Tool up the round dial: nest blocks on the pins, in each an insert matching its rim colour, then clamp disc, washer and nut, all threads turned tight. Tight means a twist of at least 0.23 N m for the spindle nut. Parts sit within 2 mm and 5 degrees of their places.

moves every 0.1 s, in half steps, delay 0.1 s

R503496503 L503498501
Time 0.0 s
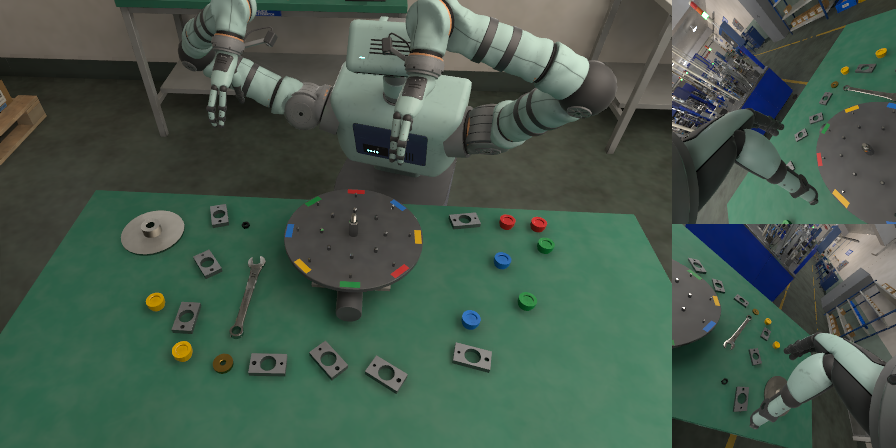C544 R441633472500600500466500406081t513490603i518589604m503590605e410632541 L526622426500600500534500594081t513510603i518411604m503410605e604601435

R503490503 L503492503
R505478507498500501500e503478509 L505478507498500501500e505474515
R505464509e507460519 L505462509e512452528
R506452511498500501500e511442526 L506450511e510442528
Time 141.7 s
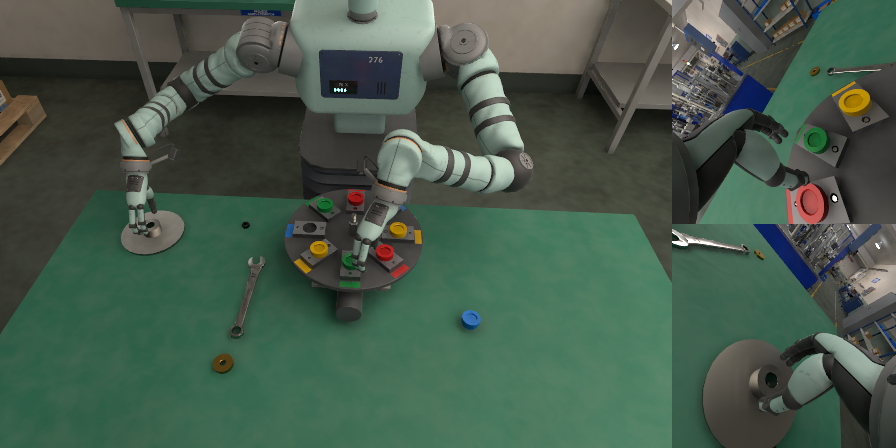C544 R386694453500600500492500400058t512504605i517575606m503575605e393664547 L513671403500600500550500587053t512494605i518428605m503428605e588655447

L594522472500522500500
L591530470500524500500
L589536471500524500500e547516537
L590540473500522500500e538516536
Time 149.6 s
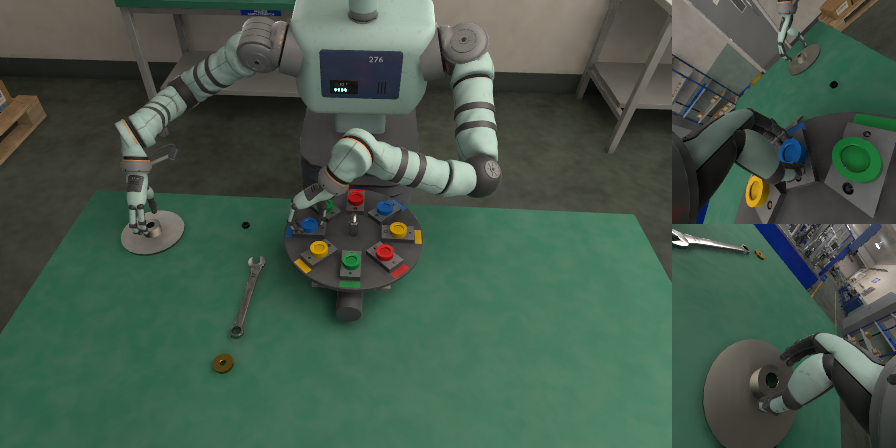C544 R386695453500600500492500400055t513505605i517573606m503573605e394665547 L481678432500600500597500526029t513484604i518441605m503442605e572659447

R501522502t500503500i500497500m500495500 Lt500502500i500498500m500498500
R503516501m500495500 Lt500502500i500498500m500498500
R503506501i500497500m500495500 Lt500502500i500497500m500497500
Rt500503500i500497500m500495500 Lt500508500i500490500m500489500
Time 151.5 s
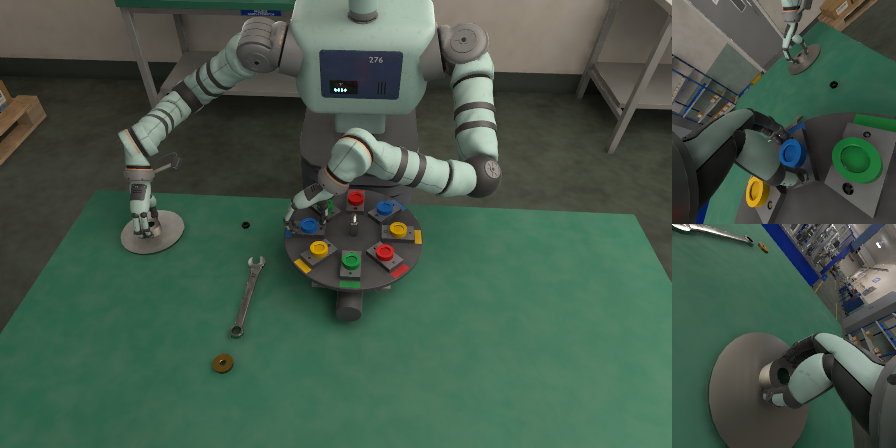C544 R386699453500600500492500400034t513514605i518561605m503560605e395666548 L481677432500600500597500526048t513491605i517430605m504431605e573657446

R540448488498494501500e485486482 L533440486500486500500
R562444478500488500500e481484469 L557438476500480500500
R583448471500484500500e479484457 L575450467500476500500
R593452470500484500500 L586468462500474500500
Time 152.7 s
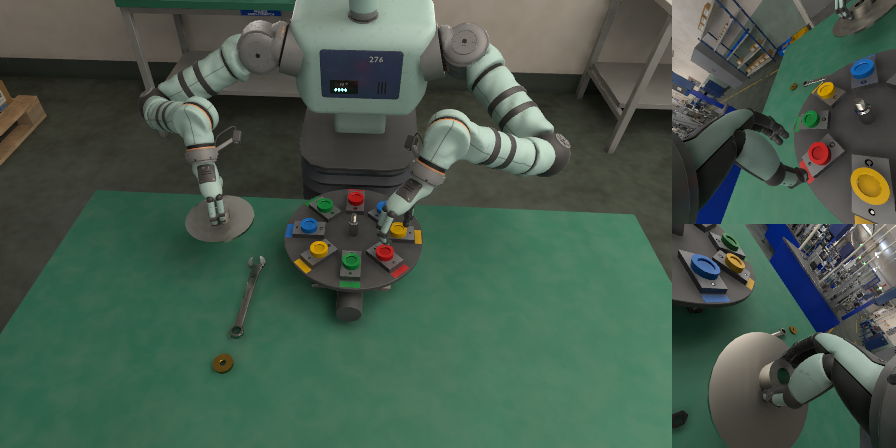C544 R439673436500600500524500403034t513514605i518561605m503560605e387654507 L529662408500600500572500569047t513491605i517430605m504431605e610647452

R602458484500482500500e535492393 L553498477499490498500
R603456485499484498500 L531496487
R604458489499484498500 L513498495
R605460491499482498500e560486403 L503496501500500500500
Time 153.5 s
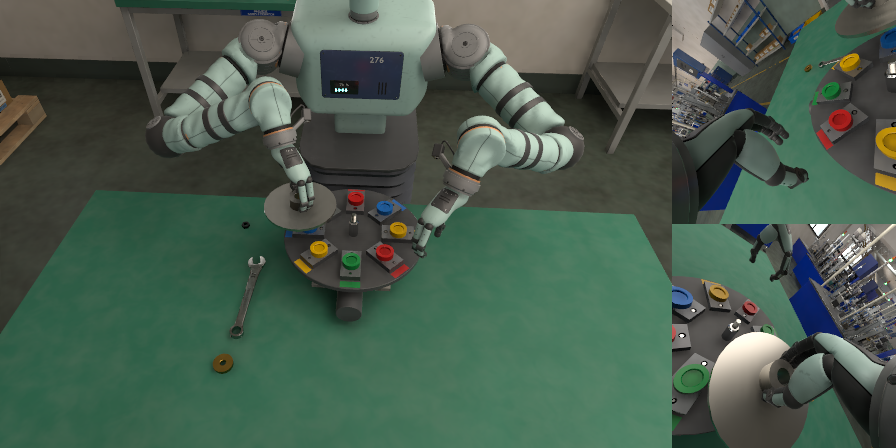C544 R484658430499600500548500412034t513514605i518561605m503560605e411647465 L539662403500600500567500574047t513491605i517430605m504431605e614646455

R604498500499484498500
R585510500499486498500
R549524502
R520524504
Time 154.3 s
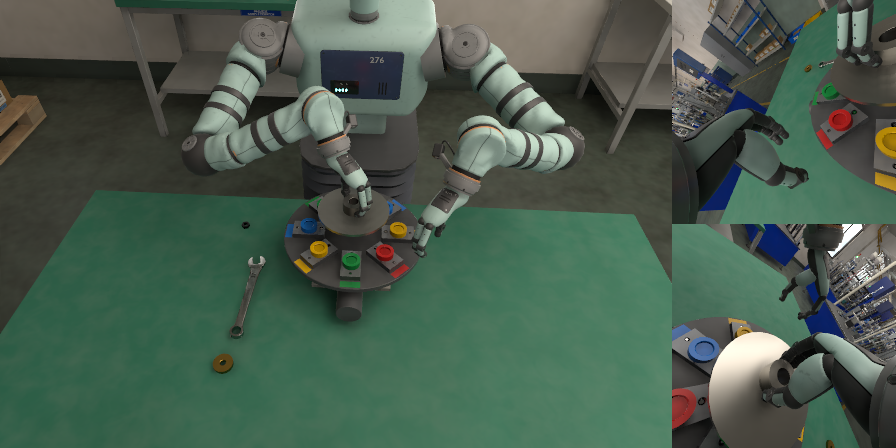C544 R506663430500600500558500418034t513514605i518561605m503560605e426651458 L539662403500600500567500574047t513491605i517430605m504431605e614646455

hold
hold
R497496503 L497496503
hold
hold
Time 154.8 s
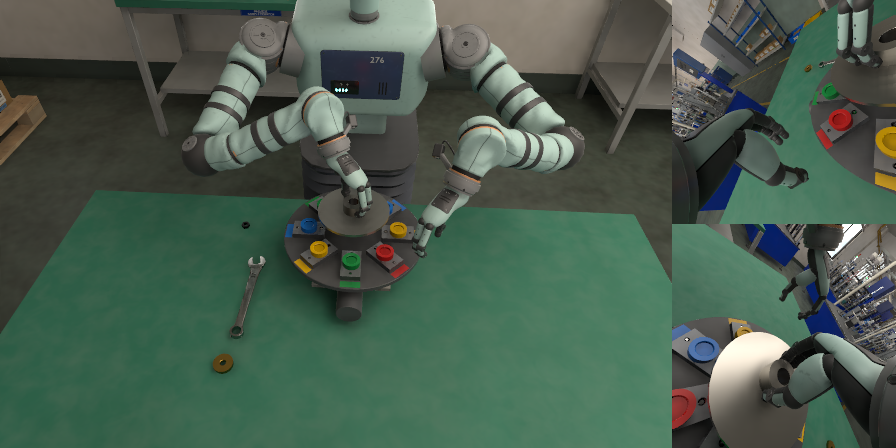C544 R506663430500600500558500418034t513514605i518561605m503560605e426651459 L539662403500600500567500574047t513491605i517430605m504431605e614646455

hold
R499494503
hold
Rt501531490i499481495m502488496
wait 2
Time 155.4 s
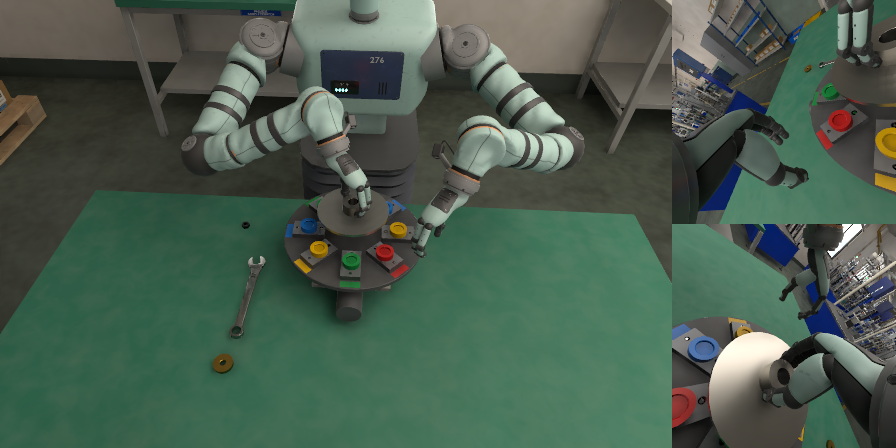C544 R505663430500600500558500418034t512514605i518561605m504561605e425651459 L539662403500600500567500574047t513491605i517430605m504431605e614646455

R499496503
R501500502501500502500
R503504501
R501506502
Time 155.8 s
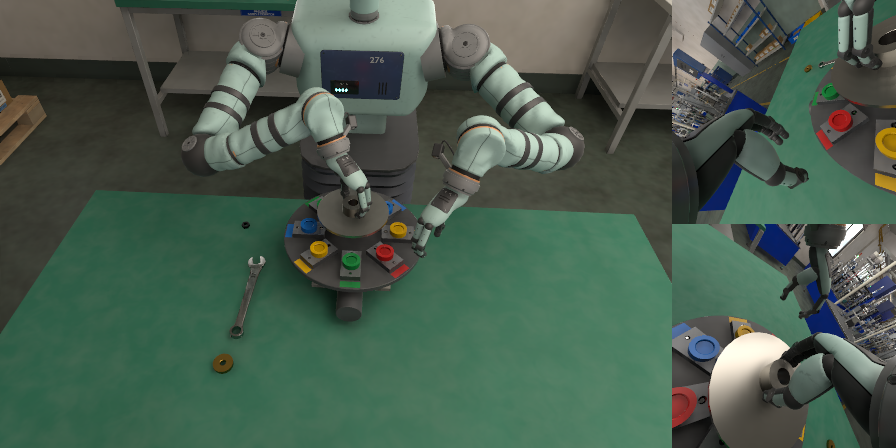C544 R506664430499600500558501418035t512514605i518561605m504561605e426651459 L539662403500600500567500574047t513491605i517430605m504431605e614646455

R499506503
R499506503
R499506503
R499506503
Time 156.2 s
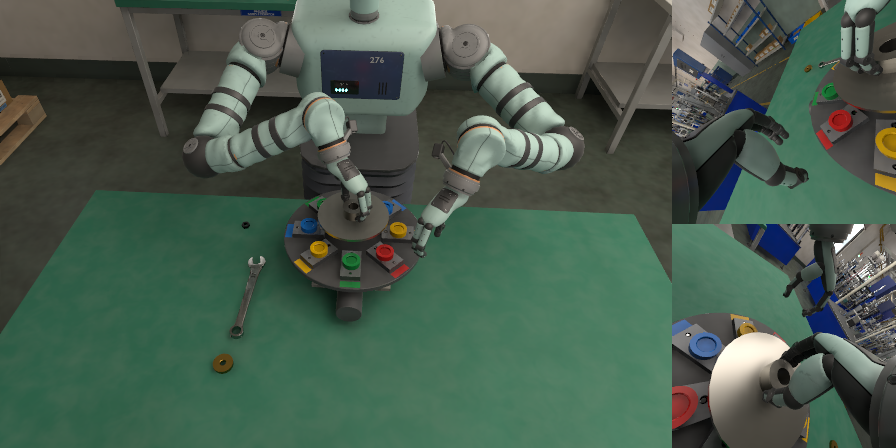C544 R506666430499600500558501418035t512514605i518561605m504561605e426653459 L539662403500600500567500574047t513491605i517430605m504431605e614646455

R501506502t503531490m500488496e505516507
R501506504
R499506503
R499506503
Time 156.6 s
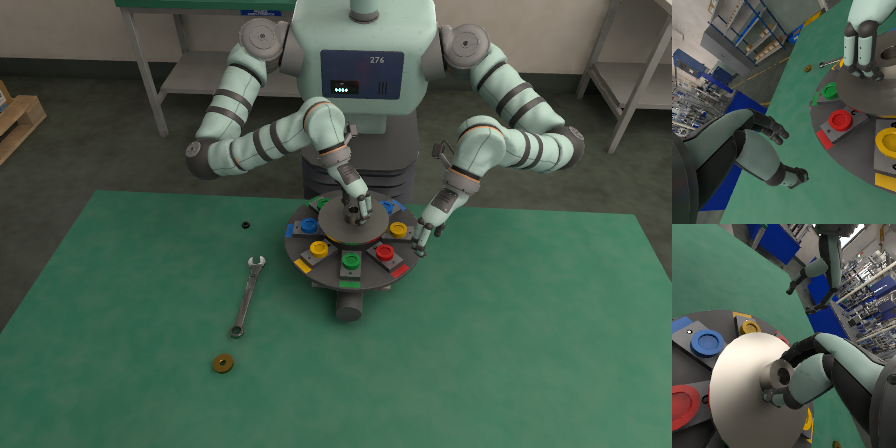C544 R506669429499600500558501419034t512514605i518561605m503561606e426656461 L539662403500600500567500574047t513491605i517430605m504431605e614646455

R499506503
R499506503
R499506503
R499506503
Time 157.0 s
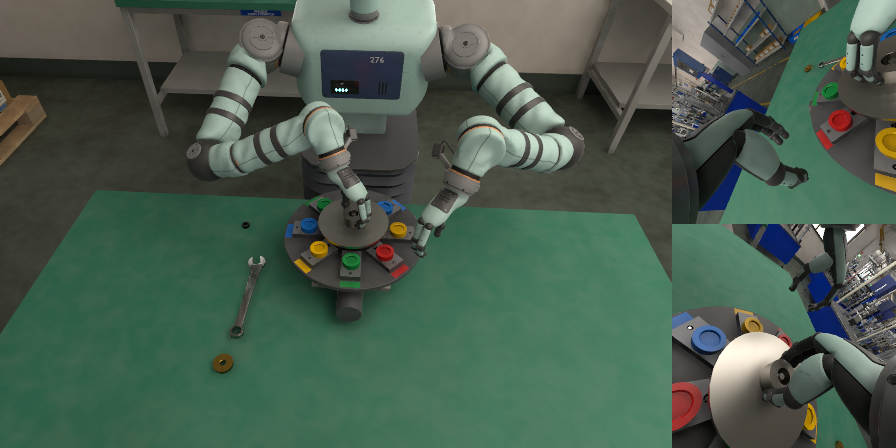C544 R506671429499600500558501418034t513514605i518562605m503561606e426657462 L539662403500600500567500574047t513491605i517430605m504431605e614646455

R499506503
R499506503
R499506503
R499506503
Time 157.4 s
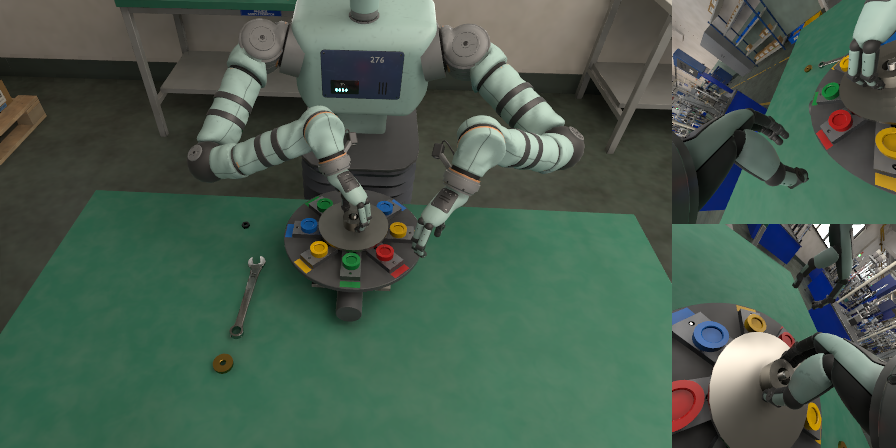C544 R506674430499600500558501418034t513514605i518562605m503561606e426659463 L539662403500600500567500574047t513491605i517430605m504431605e614646455

R499506503
R499506503
R499506503
hold
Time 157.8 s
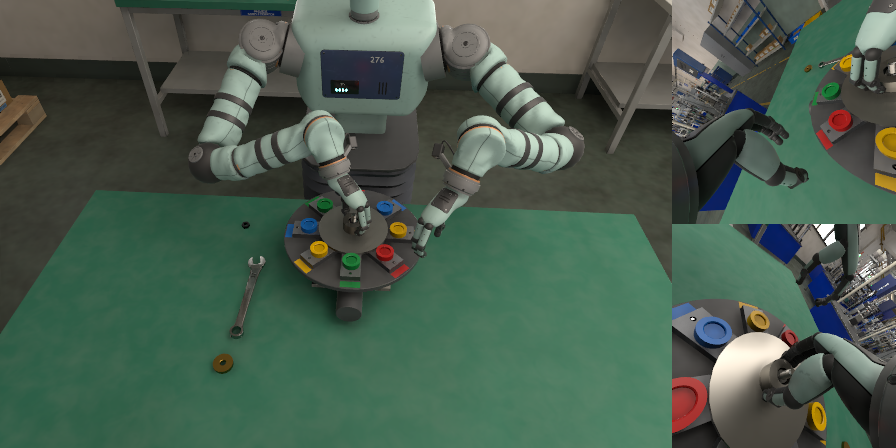C544 R506676430499600500558501418034t513514605i518562605m503561606e426661465 L539662403500600500567500574047t513491605i517430605m504431605e613646455

hold
Rt502519496i499488497m500492498
R499496503t500503500i500498500m500499500
Rt500499500i500501500m500501500
Rt500499500i500501500m500501500
Rt500499500i500502500m500502500
Rt500498500i500502500m500502500
Rt500494499i500507499m500508499
R498494501t500492499i500510499m500510499
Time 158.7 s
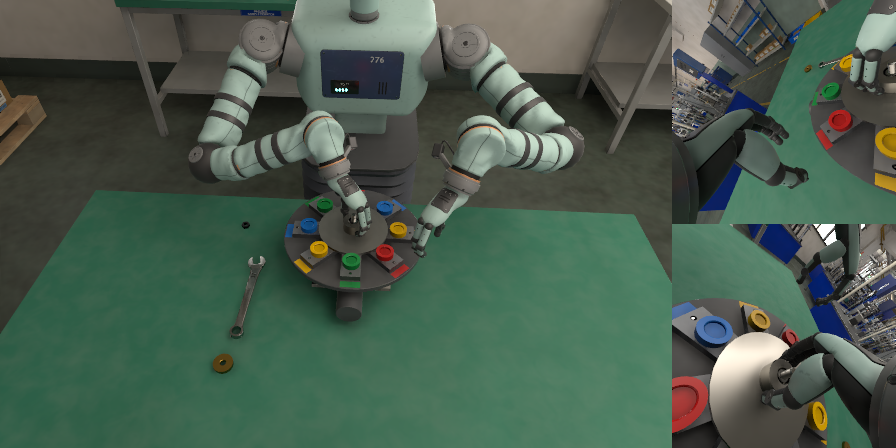C544 R506676430499600500558501418041t513511605i518565606m503564606e426661464 L539662403500600500567500574047t513491605i517430605m504431605e613646455

R498484501t500495500i500507500
R499470503499500498500
R499450503
R499438503
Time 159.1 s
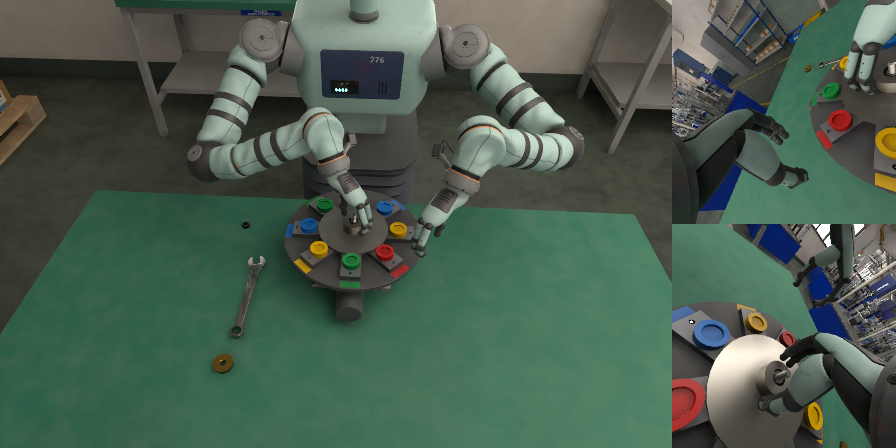C544 R506673429500600500558500418056t513505604i518574605m503573605e426659463 L539662403500600500567500574047t513491605i517430605m504431605e613646455

R501448504t500501500e505466479
R501462504e506480485
R499480503
hold
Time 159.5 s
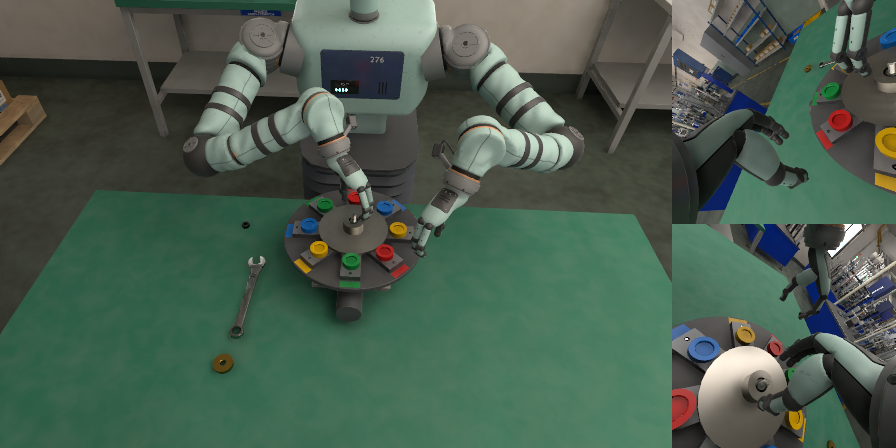C544 R506663430500600500558500418056t513505604i518573605m503574605e426651459 L539662403500600500567500574047t513491605i517430605m504431605e613646455

R499496503
hold
hold
Rt500498500i499502500m500495499
Rt500493500i498507500m501479491
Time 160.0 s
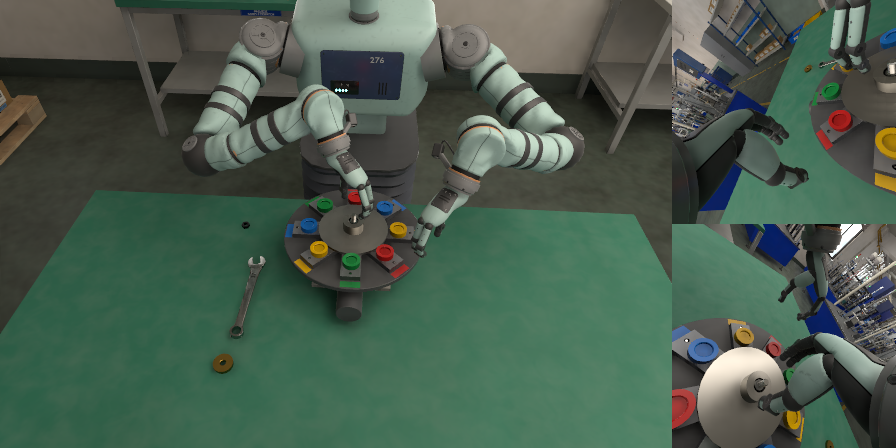C544 R506662430500600500558500418055t513505604i518574606m503573605e426651458 L539662403500600500567500574047t513491605i517430605m504431605e614646455

Rt500488500i496512499m501468476
Rt500487499i496513498m502470465
Rt500490498m501484468
Rt500495499m500496483
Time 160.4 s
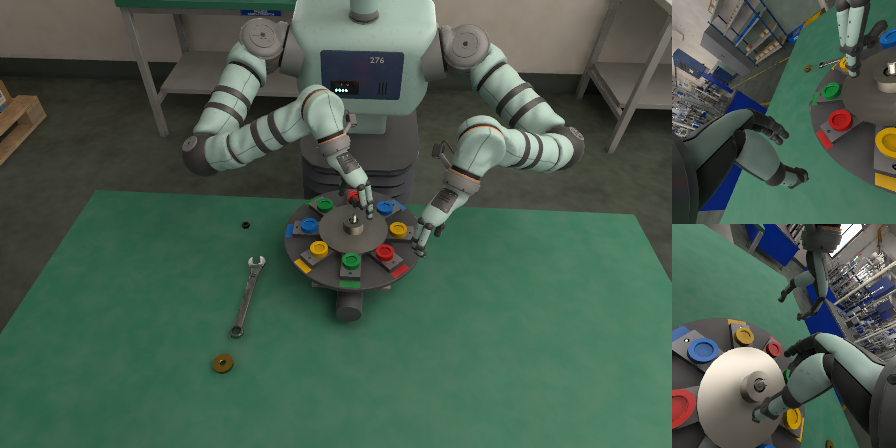C544 R506662430500600500558500418057t512493604i514587604m504539576e426651458 L539662403500600500567500574047t513491605i517430605m504431605e614646455

Rm501499493
Rm500499497
hold
hold
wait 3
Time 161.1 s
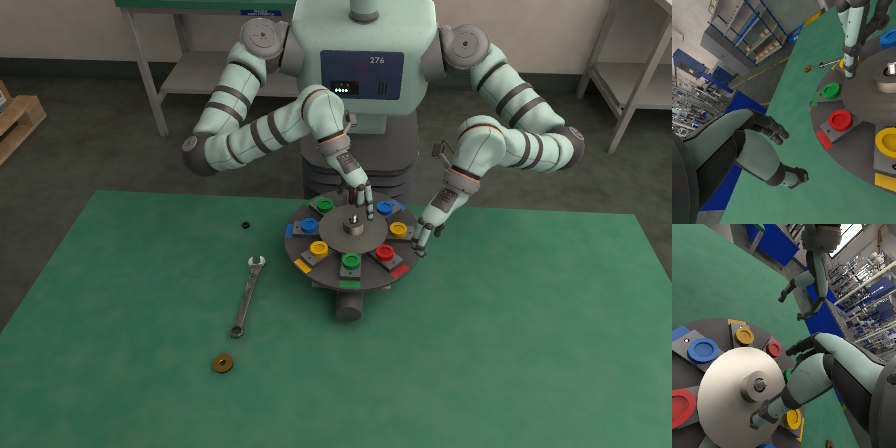C544 R506662430500600500558500418061t512489603i513589604m505536563e426651458 L539662403500600500567500574047t513491605i517430605m504431605e614646455

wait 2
R482504485500502500500t500508501i499491500
R464512464500504500500t500512497i499484491
R446520449500510500500t500515491i500484488
R436524438500514500500t500512487i500491488
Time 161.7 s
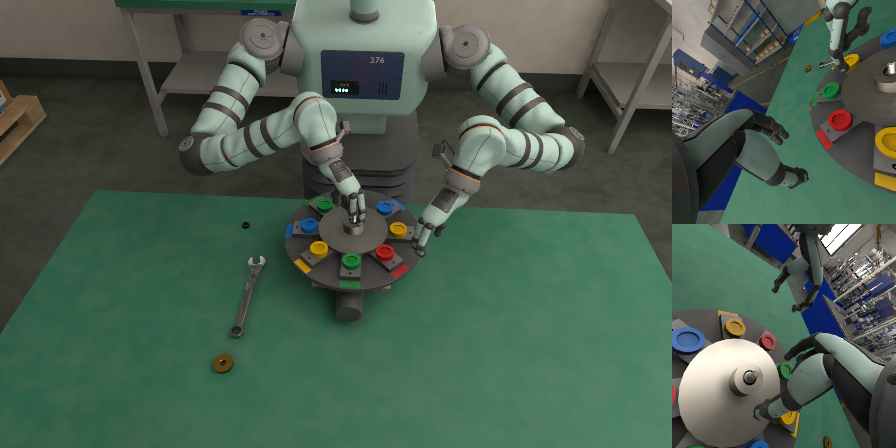C544 R501664424500600500556500417044t513499603i512575600m505536563e424652460 L539662403500600500567500574047t513491605i517430605m504431605e614646455

R433526434500516500500t500506492i500497494
R433526434498518501500t500504494i500499498e483520523
R432526433498518501500t500504500i501496499m500500499e488518519
R433528434498518501500t500500499i500501500e491514516
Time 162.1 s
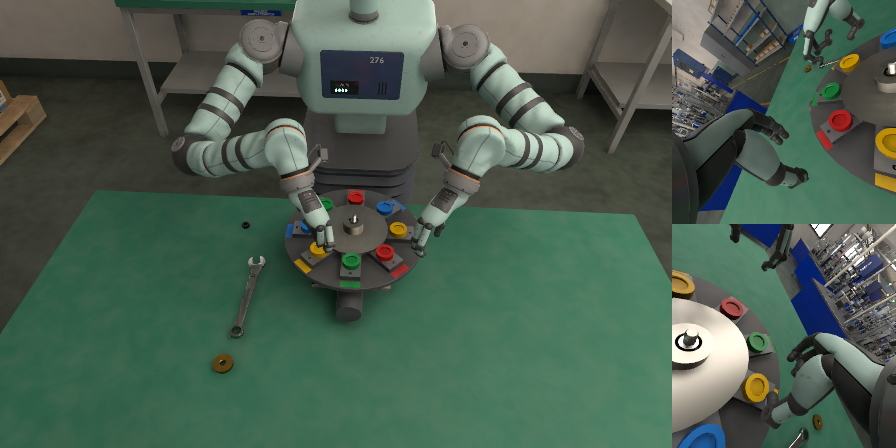C544 R486671409500600501545500411031t513509592i513569591m505536563e418656465 L539662403500600500567500574047t513491605i517430605m504431605e614646455

R433532434498516501500t500500499i500501500
R435532434498516501500
R435534436498518501500
R435536436498518501500
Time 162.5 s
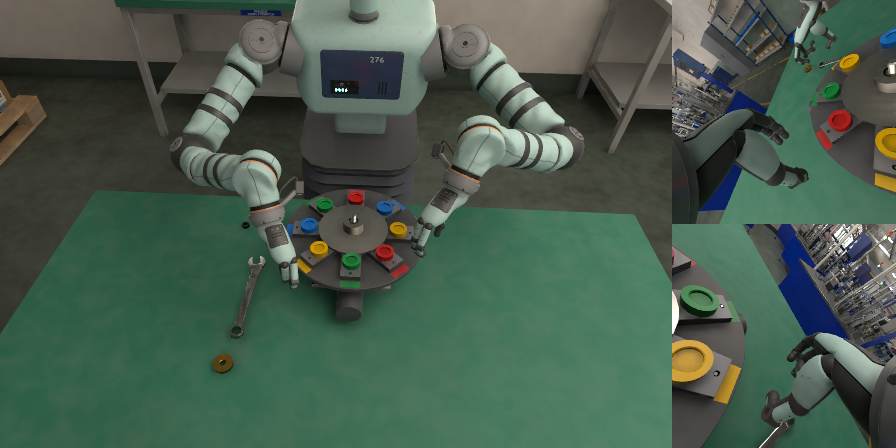C544 R471678394500600501534501406031t513509591i513569591m505536562e416658468 L539662403500600500567500574047t513491605i517430605m504431605e614646455

R437536435498516501500
R438536437498516501500
R438536437498518501500
R436536438498518501500
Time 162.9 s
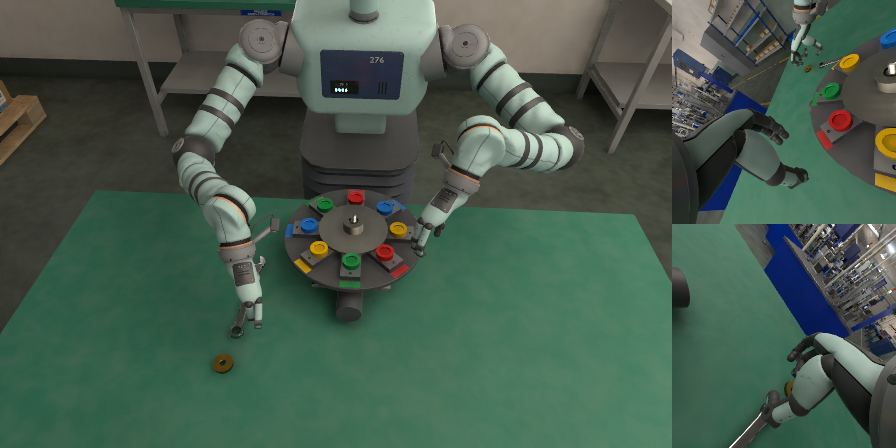C544 R456687379500600501521501402031t513509591i513569591m505536562e417658467 L539662403500600500567500574047t513491605i517430605m504431605e614646455

R440536438498516501500
R447536444498514501500
R463530462496510501500
R481524481
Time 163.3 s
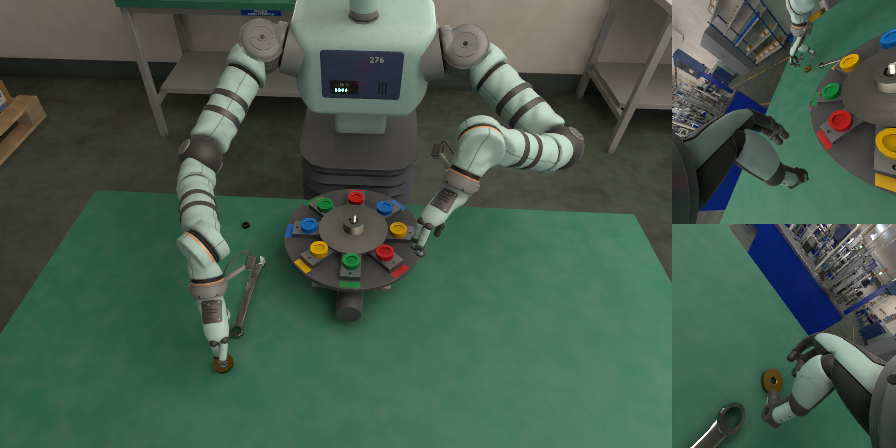C544 R443696367501600501510501401031t513509591i513569591m505536562e423655462 L539662403500600500567500574047t513491605i517430605m504431605e614646455

R494514494
R500504500
hold
hold
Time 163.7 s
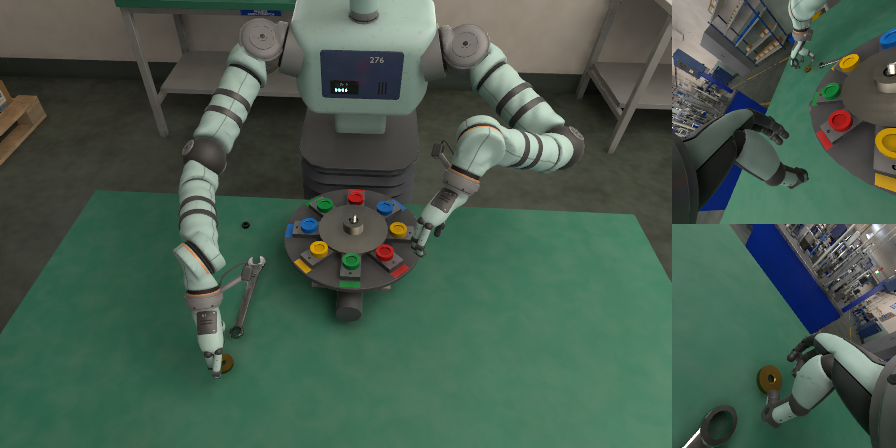C544 R442700365500600500509500400031t513509591i513569591m505536562e425654460 L539662403500600500567500574047t513491605i517430605m504431605e614646455

hold
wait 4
R501510504
R501522504
R501522502
